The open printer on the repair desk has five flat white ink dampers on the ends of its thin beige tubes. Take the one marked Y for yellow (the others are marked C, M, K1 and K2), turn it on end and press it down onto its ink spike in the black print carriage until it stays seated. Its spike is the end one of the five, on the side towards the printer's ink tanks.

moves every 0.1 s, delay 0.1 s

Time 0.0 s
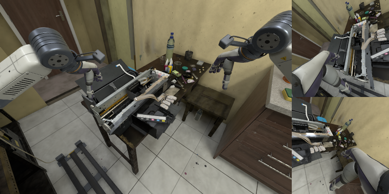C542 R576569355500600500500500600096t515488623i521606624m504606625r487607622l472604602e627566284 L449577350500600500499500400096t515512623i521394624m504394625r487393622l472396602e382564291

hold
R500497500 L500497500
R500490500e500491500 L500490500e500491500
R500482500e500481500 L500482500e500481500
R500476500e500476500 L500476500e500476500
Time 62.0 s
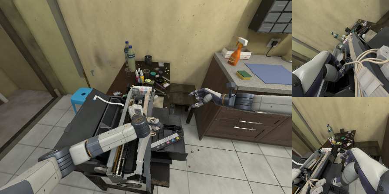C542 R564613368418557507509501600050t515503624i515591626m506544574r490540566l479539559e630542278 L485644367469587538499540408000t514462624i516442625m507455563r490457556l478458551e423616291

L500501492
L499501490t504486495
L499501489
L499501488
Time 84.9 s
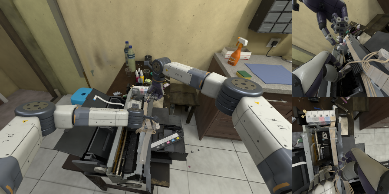C542 R503621376444571457550570550006t515532624i516563626m506543574r490540566l479539560e571562319 L485639366478593529492528404002t515467625i516444626m507456572r490459564l479461558e415579311

L499510502m500500501
L499507502r500501501
L500507501
L500505501
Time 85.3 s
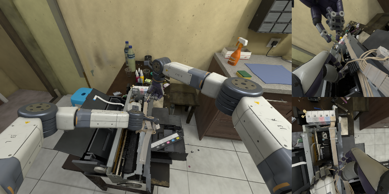C542 R503621376444571457550570550006t515532624i516563626m506543574r490540566l479539560e571562319 L485643367478593529492528404002t515467625i516444626m507456573r490460565l479461559e415581311

L500504500
hold
L499504500
hold
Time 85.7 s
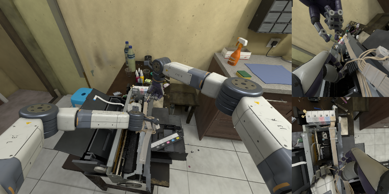C542 R503621376444571457550570550006t515532624i516563626m506543574r490540566l479539560e570562319 L485643367478593530492529405002t515467625i516444626m507456573r490460565l479461559e415581311

hold
L499502500499500502500
L499500501499499503500
L500499502500499504500
L500499503500499504500
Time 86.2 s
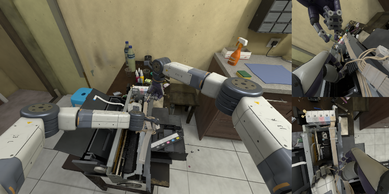C542 R503621376444571457550570550006t515532624i516563626m506543574r490540566l479539560e570562319 L485643367475592529492528404001t515467625i516444626m507456573r490460565l479461559e416581311

L500501502
L500502502
L500504501
L500504501
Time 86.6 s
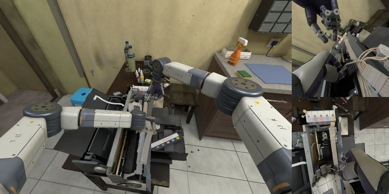C542 R503621376444571457550570550006t515532624i516563626m506543574r490540566l479539560e570562319 L485643368472591529491528404002t515467625i516445626m507456573r490460565l479461559e418581312

hold
L499503501
hold
hold
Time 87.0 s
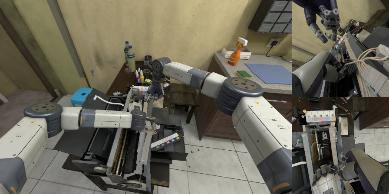C542 R503621376444571457550570550006t515532624i516563626m506543574r490540566l479539560e570562319 L485643368472591530491528404002t515467625i516445626m507456573r490460565l479461559e418581312

L499503500
hold
hold
L499501500
L500498500500500500500
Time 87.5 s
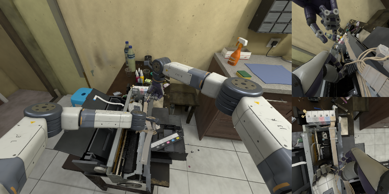C542 R503621376444571457550570550006t515532624i516563626m506543574r490540566l479539560e570562319 L485643368472591530491528405002t515467625i516445626m507456573r490460565l479461559e418581312

L500497500503500500500
L500497500505500499500e500497501
L500498500504500499500
L500498500502500500500
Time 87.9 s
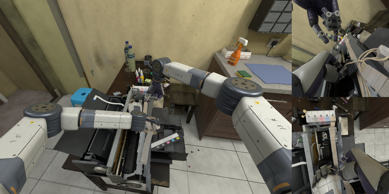C542 R503621376444571457550570550006t515532624i516563626m506543574r490540566l479539560e571562319 L485642368473590533491532406002t515467625i516445626m507456573r490460565l479461559e418580312

hold
hold
hold
L500501500503500500500
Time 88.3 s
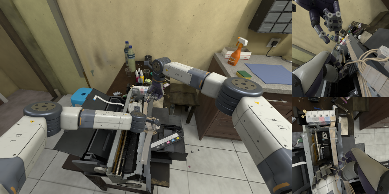C542 R503621376444571457550570550006t515532624i516563626m506543574r490540566l479539560e570562319 L485642368473590534491533406002t515467625i516445626m507456573r490460565l479461559e418580312

L500503500505500500500
L499504499507500499500
L499504499509500499500
L499504499510500499500
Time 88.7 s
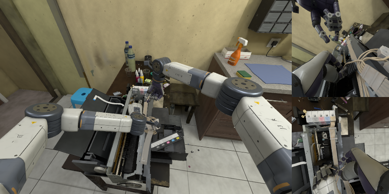C542 R503621376444571457550570550006t515532624i516563626m506543574r490540566l479539560e570562319 L485643368473587541492540409002t514467625i516444626m507456573r490460565l479461559e418583311

L500504499509500499500
L500502500506500499500
L500502500503500500500
hold
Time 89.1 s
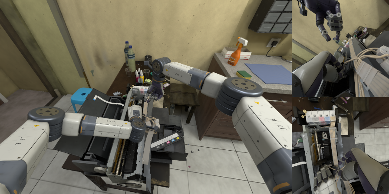C542 R503621376444571457550570550006t515532624i516563626m506543574r490540566l479539560e570562319 L485644368474583550492550414002t514467625i516444626m507456573r490460565l479461559e418585310

hold
hold
L500501500503500500500
L500501499507500499500
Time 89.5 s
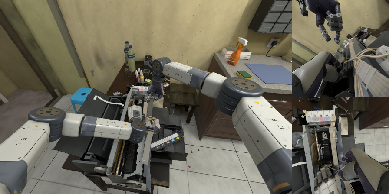C542 R503621376444571457550570550006t515532624i516563626m506543574r490540566l479539560e570562319 L485644368474582551492550414002t515467625i516444626m507456573r490460565l479461559e418586310

L500501498508500499500
L500502498508500499500
L500502498506500499500
L500501498
